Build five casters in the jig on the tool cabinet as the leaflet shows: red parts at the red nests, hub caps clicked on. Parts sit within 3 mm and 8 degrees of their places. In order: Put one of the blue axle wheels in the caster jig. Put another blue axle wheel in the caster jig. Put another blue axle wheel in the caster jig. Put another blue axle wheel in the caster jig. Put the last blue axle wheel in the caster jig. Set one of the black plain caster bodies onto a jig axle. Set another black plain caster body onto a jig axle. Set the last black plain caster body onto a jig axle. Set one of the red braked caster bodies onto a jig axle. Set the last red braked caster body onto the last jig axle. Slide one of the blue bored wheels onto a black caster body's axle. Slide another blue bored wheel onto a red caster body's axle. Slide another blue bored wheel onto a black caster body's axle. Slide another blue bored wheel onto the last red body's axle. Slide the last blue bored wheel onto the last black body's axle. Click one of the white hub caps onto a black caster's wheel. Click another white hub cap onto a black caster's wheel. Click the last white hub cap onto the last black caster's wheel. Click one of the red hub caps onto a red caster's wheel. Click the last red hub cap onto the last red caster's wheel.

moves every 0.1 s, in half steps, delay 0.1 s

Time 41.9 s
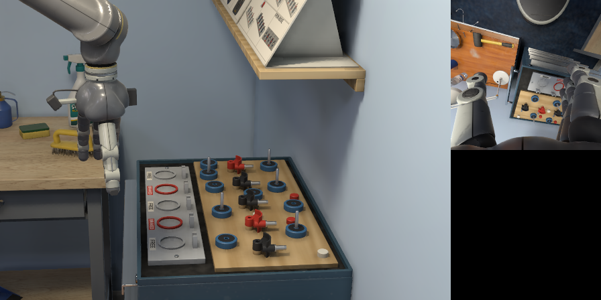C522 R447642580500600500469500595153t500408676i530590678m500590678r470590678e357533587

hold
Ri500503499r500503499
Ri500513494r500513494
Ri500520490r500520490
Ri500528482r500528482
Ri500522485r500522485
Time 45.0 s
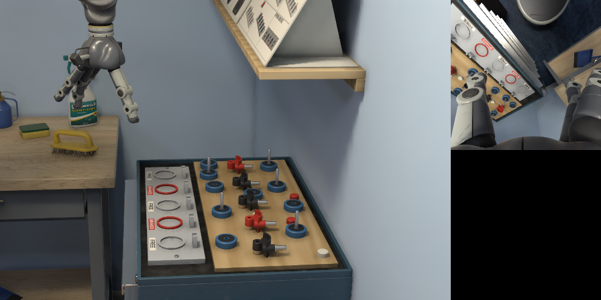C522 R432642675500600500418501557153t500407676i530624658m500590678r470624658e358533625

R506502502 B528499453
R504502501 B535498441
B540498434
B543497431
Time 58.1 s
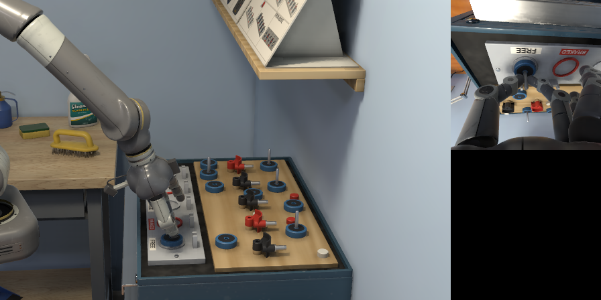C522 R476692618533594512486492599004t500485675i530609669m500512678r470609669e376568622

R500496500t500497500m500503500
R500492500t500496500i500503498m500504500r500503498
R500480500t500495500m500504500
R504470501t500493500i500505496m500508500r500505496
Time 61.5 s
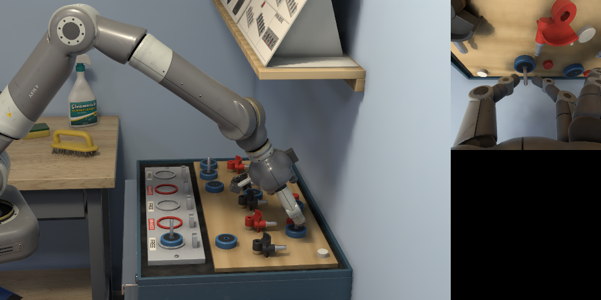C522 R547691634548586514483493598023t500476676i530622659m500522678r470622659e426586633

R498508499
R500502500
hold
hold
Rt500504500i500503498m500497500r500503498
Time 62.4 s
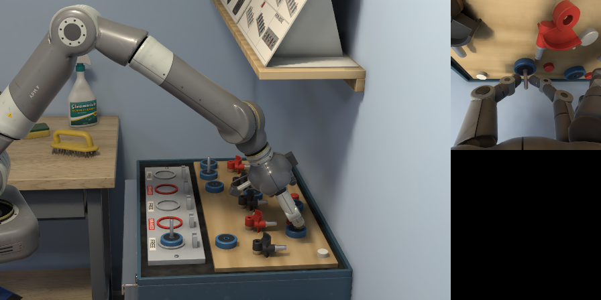C522 R547692634548586515483493598013t500480676i530624657m500516678r470624657e427586632

Rt500504500
Rt500499500m500499500
Rt500505498i500498502m500493497r500498502
Rt500510497i500493506m500485494r500493506
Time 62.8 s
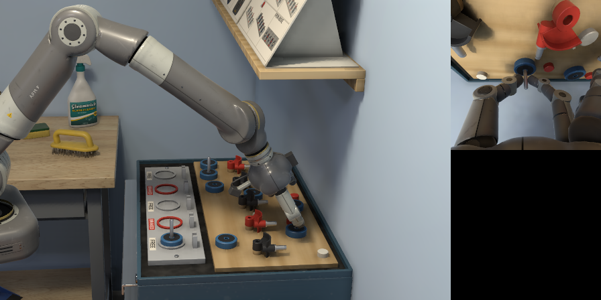C522 R547692634548586515483493598008t500482675i530624657m500513678r470624657e427586632

Rt500514495i500493506m500480491r500493506
Rt500513495i500492506m500481491r500492506
R500492500i500492506m500482492r500492506
R499482502t500510496i500492506m500484493r500492506
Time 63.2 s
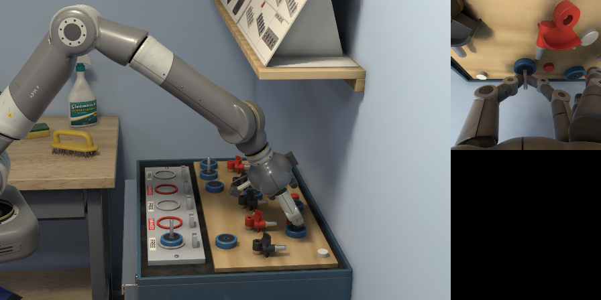C522 R547692634548586514483493598002t500485675i530615664m500510677r470615664e426586632

R492472501t500509496i500492505m500486494r500492505
R483464502t500508497i500492505m500488495r500492505
R470456503t500507497i500492505r500492505
R456454505i500492505m500489496r500492505
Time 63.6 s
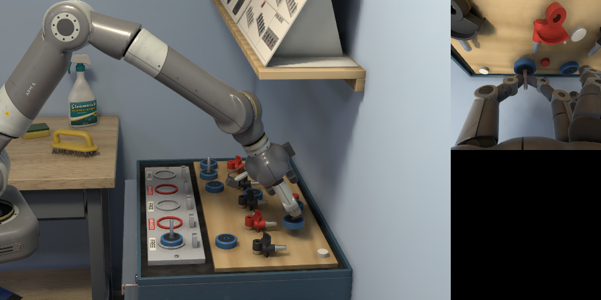C522 R543684635548586514483493598003t500485675i530606671m500511677r470606671e421582632

R434464508t500506498i500492505m500490496r500492505
R417476510i500494503r500494503
R409488512i500496502m500490496
R406496512t500506498m500491496
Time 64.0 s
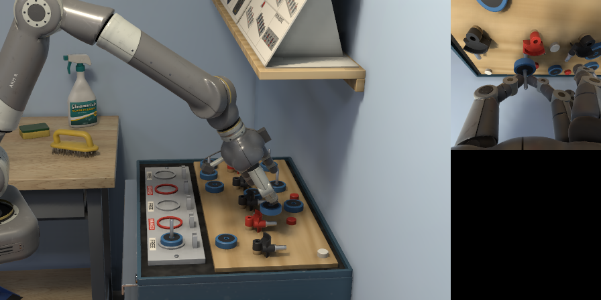C522 R526678637549586515483493598003t500485675i530598675m500511677r470598675e405574631

R404502511t500505498i500498501r500497501
R404504511m500492497
R404502511
R406502512
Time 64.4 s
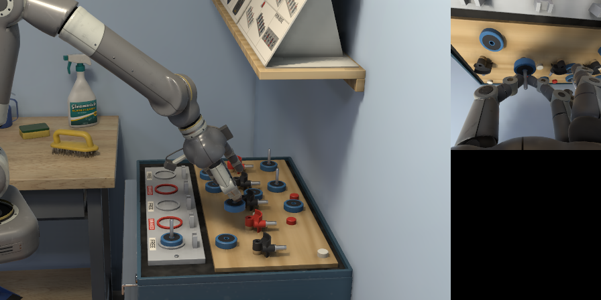C522 R505679639549586515483493598003t500485675i530596676m500511677r470595676e386569627

R406502512i500499500
R406504512t500504498m500493497
R404502511i500499500
R409504512i500499500
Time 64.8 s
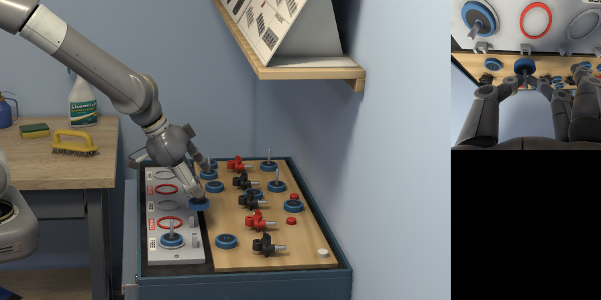C522 R484679641549586515483493598004t500484675i530595676m500511677r470595676e367568621

R431518508
R455534506t500505498m500491496
R476536505t500506498
R487526500
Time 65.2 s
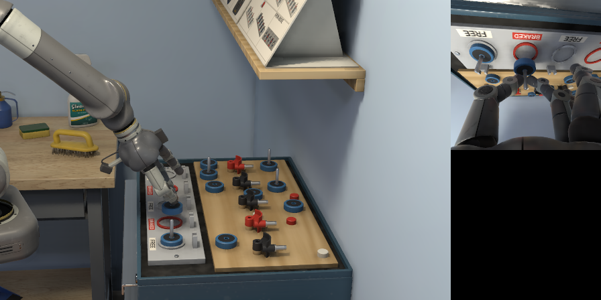C522 R473685643549586514483493598003t500484675i530594676m500511677r470595676e360568619

R493516500m500490496
R497510500
hold
hold
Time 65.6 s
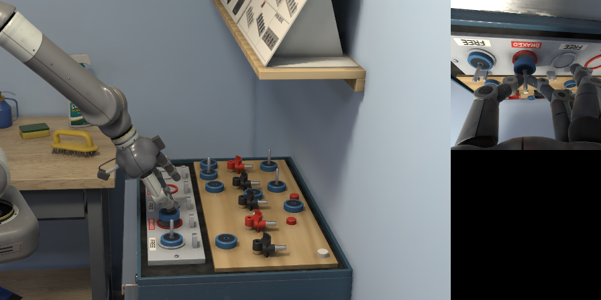C522 R472687643548586514483493598003t500484675i530594676m500511677r470595676e361568619

R500500500
hold
hold
Rm500491497
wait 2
R502508501m500492496
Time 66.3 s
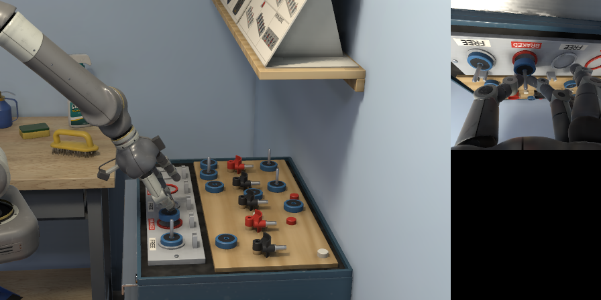C522 R472687643548586514483493598003t500484675i530594676m500511677r470595676e361568619

R502516501t500505499m500493497
R502518501
R502514501i500501500m500494497
R500510500t500504498
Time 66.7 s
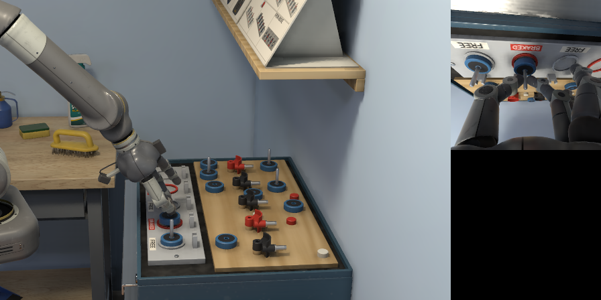C522 R472691643548586514483493598004t500484676i530594676m500511677r470595676e364568620

R500508500i500503499m500495498r500502499
Rt500503499i500505498m500496499r500505498
Rt500503499i500505497m500494498r500506497
Rt500504499i500502499m500492497r500502499
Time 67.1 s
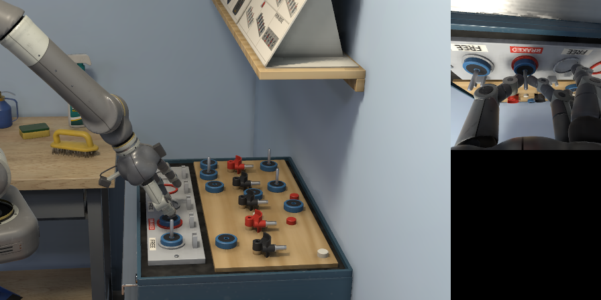C522 R472692643548586514483493598004t500485675i530598675m500512677r470598675e365568620

Ri500498500r500498501
Rt500503499i500498501m500494498
R500500500t500501499i500499500m500498499r500499500
R500498500t500499500i500502499m500501500r500502499
R500496500t500498500m500503500
R500492500t500496500m500504500
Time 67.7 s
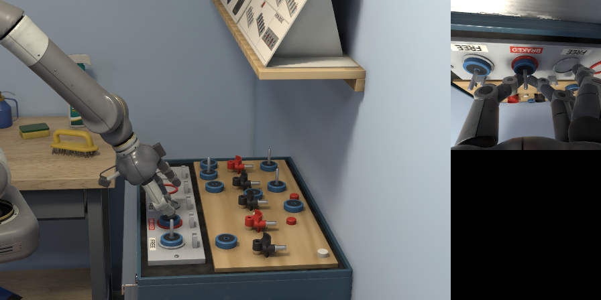C522 R472692643548586514483493598006t500484675i530598674m500513678r470599674e365568620

R500482500t500495500m500504500
R502470501t500493500i500512494m500508500r500512493
R510462507i500519489r500516490
R523462520i500519488r500518488
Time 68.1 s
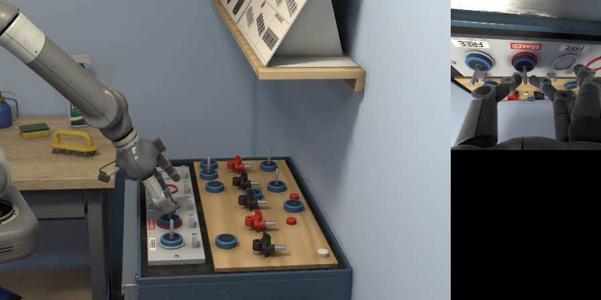C522 R473687643548586515483493598017t500478675i530605671m500519678r470605671e361568619

R547474538i500512491r500514490
R566488552i500507494r500510492
R574494561i500505496r500506495
R576494562
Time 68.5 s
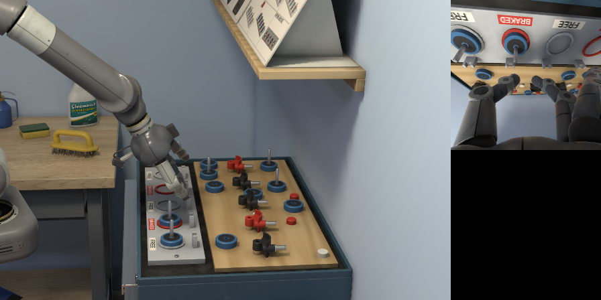C522 R484682653548587514484493598023t500476676i530619662m500522678r470622659e372567625

R574494561i500505496
R574494561r500501499
R573494562
R573494562500500497500i500501499
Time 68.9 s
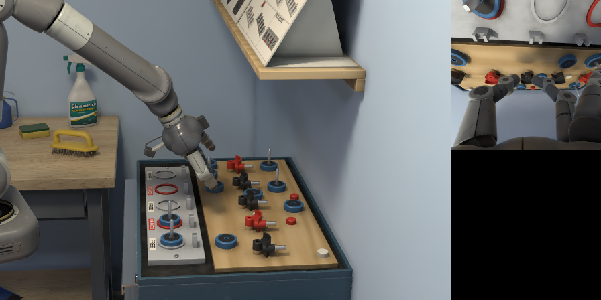C522 R500681666548587514484493598023t500476676i530623658m500522678r470624657e389569632

R574494561i500502498
R574496561
R574496561501500498500
R574498561i500503497
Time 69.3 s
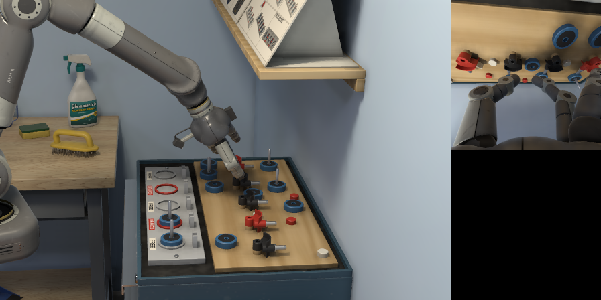C522 R517680680548587514484494598023t500476675i530623659m500522678r470624657e404575640

R574500561
R571504558
R562510551
R550514540
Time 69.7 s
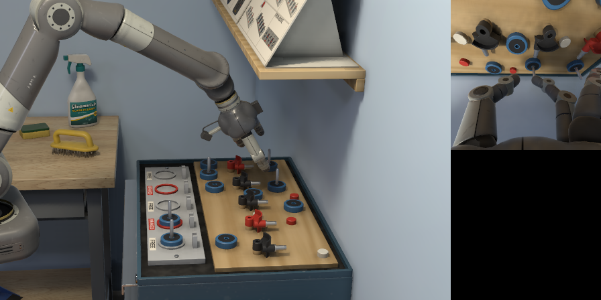C522 R533680693548587514484493599023t500476675i530623659m500522678r470624657e417583648

R532514527
R518510516
R508504506
hold
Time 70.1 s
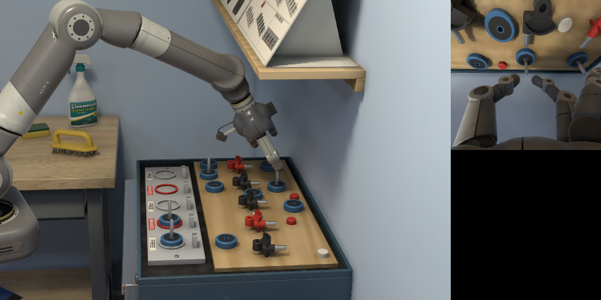C522 R539683699548587514484493598023t500476675i530623659m500522678r470624657e422587651

hold
hold
hold
R500514503
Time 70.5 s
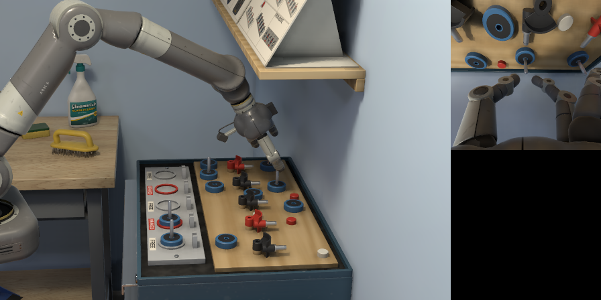C522 R539683699549586514484493598023t500476675i530623659m500522678r470624657e422587651

R500530503
R500538503
R502534501
R500524500
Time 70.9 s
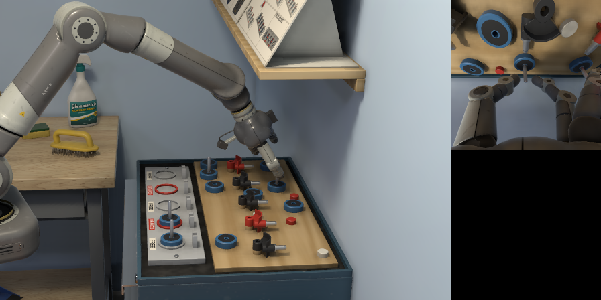C522 R539690699549586514484493598023t500476675i530623659m500522678r470624657e424589653

R498514499
R498508499
hold
hold
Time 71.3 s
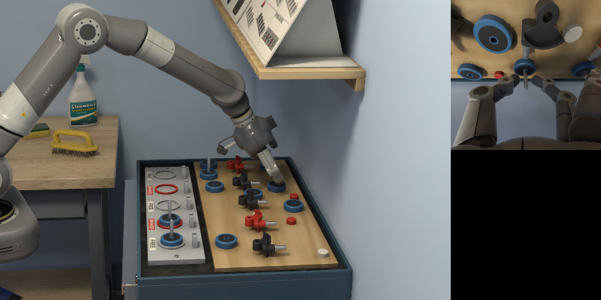C522 R539692699549586514484493598023t500476675i530623659m500522678r470624657e425589653

hold
Rt500504500i500502498m500493500
Rm500491500
Rm500496500
Rt500504500m500496500
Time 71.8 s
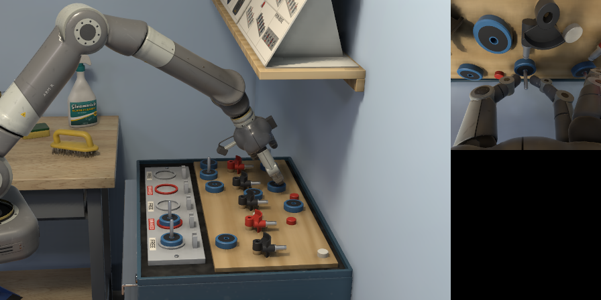C522 R539692699549586514484493598013t500479675i530622660m500515678r470624657e425589653

Rt500504500m500497500
Rt500504500
Rt500504500
Rt500503499i500502498m500494498r500499501
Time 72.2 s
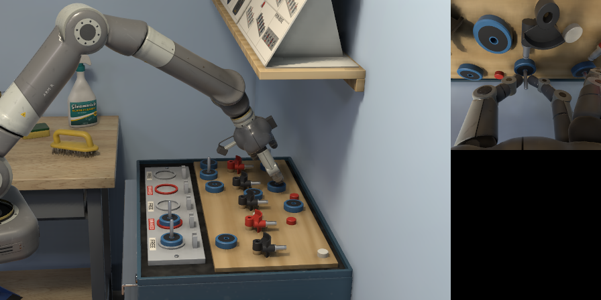C522 R539692699549586514484493598007t500483675i530622660m500513678r470624657e425589653

Rt500507497i500498501m500487495r500493506
Rt500509496i500494505m500484493
R500496500i500493506m500487494r500492506
R500488500t500508497i500494504m500488495r500492506
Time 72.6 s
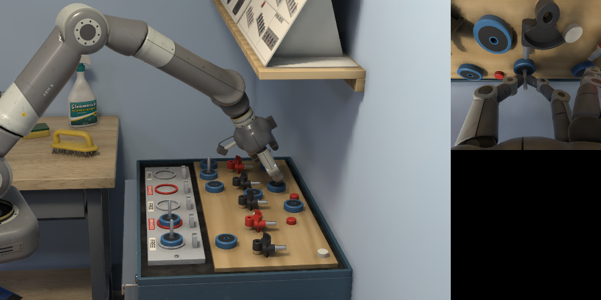C522 R539692699549586514484493598003t500484675i530615666m500510677r470618663e425589653

R497476500t500507498i500495504m500489496r500492506
R492466497i500495503m500490496r500492505
R482458491i500494504r500492505
R466454485t500506498m500491496r500492505
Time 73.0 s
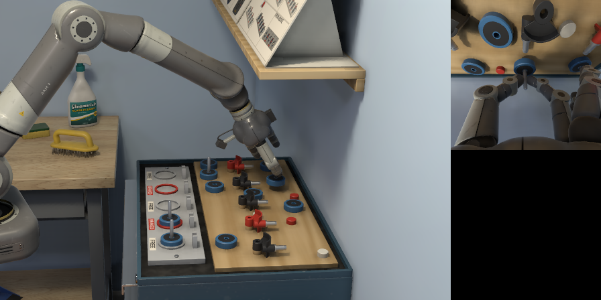C522 R537685698549586514484493598003t500484675i530608670m500511677r470608669e421586651

R447460478t500505498i500495503m500492497r500492505
R427472470t500504498m500494497r500492505
R415484464m500494498r500494503
R412494461t500503499m500495498r500497501
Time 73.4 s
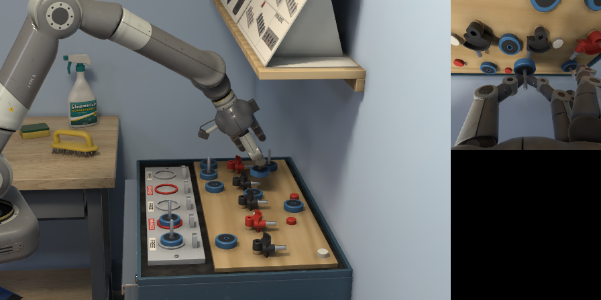C522 R523679692549586514484493598004t500484675i530603673m500511677r470599675e407577644

R413500460499502502500t500504499
R412502461m500494498r500499500
R412502461i500499500m500493497
R412502461
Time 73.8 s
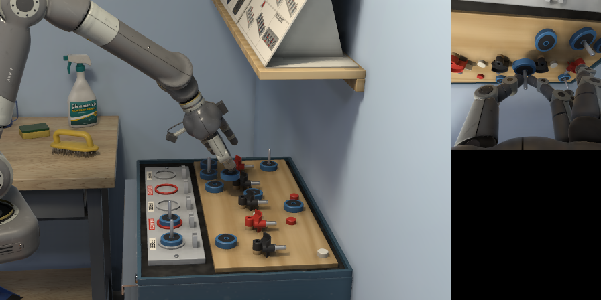C522 R503679683549586514484493598004t500484675i530603673m500511678r470597675e391571636

R410502460m500494498r500501500
R412502461i500499500m500495498r500503499
R410502463t500503499r500504498
R410502463i500501499r500504498
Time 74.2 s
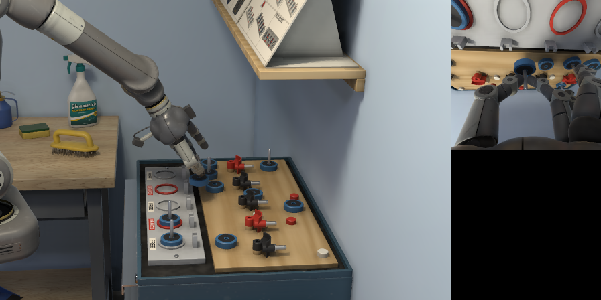C522 R483679674549586514484493598004t500484676i530601673m500511678r470600674e374568626

R422510467i500503498m500496499r500504497
R444526475i500504498r500505497
R468534486i500504498
R483530492t500502499i500504498r500504498
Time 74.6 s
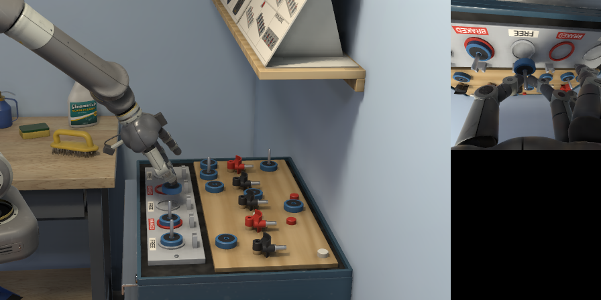C522 R470684669549586514484493599004t500484676i530605671m500512678r470605671e365568621

R491522496i500504498m500497498r500504498
R494514498t500501499i500505497m500497499r500505497
R498506499i500505497m500498499r500506497
Rt500503499i500504497m500496499r500504497
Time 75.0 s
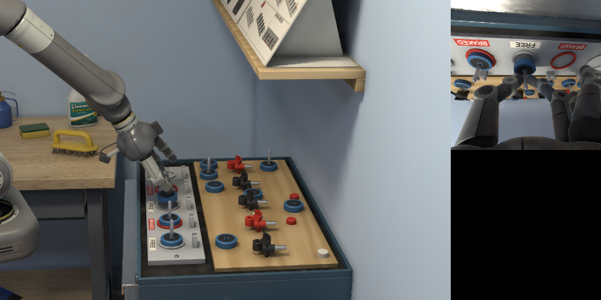C522 R469687668549586514484493599005t500484675i530610668m500512678r470610668e366568622

Rt500504499i500499500m500494498r500499500
Rt500505498i500495503m500493497r500498501
Ri500492505r500493504
Rt500504499i500492505m500494498r500492505
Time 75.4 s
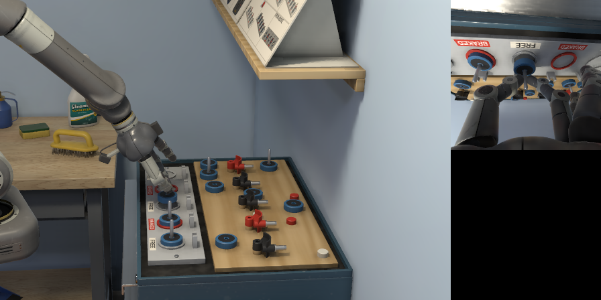C522 R469687668549586514484493599004t500484675i530607670m500511678r470609669e366568622

Ri500495503m500495498r500493504
hold
Rt500503499r500499500
R502504501i500502499m500496499r500502499
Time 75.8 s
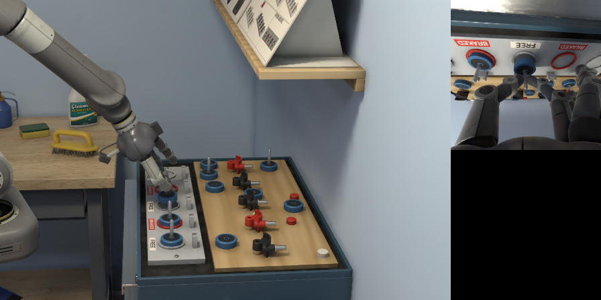C522 R469687668549586514484493599004t500484676i530602673m500511678r470602672e366568622

R502512501t500502499i500504497m500497499r500505497
R502516501i500506496r500506496
R502518501i500507496m500497499r500507496
R500514500t500501499i500507496m500498499r500507496
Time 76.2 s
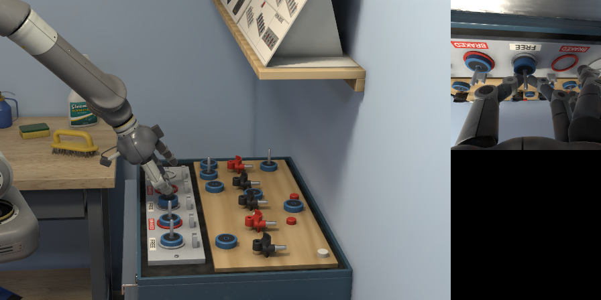C522 R469691668549586513484493599005t500484676i530608669m500512678r470608669e368567624

R500510500i500506496r500506496
Rt500501500i500505497r500504497
Rt500503499i500503498m500496498
Rt500505499i500498502m500494498r500498502
Rr500493505
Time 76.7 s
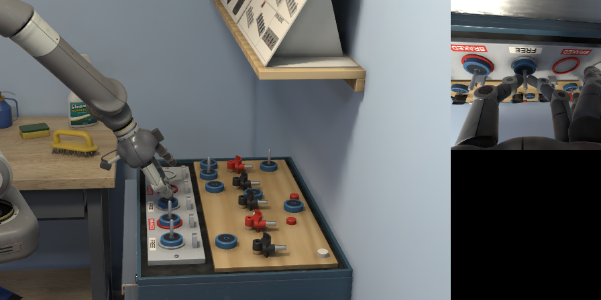C522 R469692668549586514484493599005t500484675i530615665m500511678r470614665e369567624

Ri500495504m500494498r500492505
Rt500502499i500499501m500497499r500498501
R500500500t500499500i500502498m500500499r500505496
R500498500t500498500m500502500
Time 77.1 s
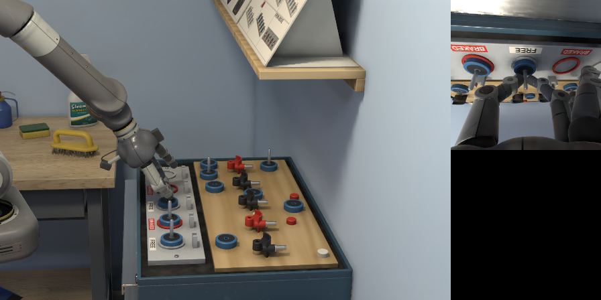C522 R469692668549586514484493599004t500484676i530612668m500511678r470608669e369567624

R500496500t500497500i500504497m500503500r500505497
R500486500t500496500m500504500
R500474500t500492500i500505496m500509500r500504498
R505464504t500494500i500505496r500506495
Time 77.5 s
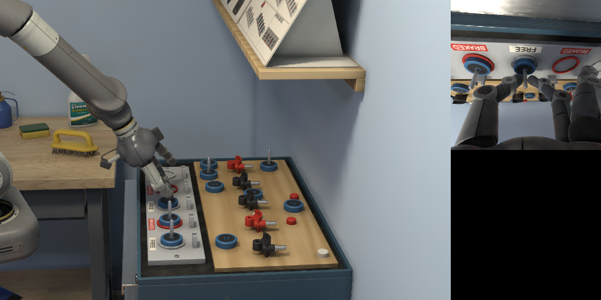C522 R469690668549586513484493599011t500481676i530613667m500515678r470615665e367568623

R510458510i500505496r500507494
R528464526i500507494r500505495
R548480549i500506495r500506494
R564494565i500505496r500507494
